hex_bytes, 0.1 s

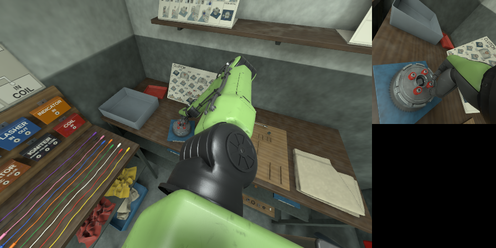R -9 675 553, 8 100 4, -58 1 81, 13, tips 15 27 124, 15 67 126, 6 43 74, -10 40 66. Base. Head -66 52. Camera 773, 0 79 61, 100 0 0

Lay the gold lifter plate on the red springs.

8068007EE7D57CD83DDDF800800800800800800800800800800800800800800800800800
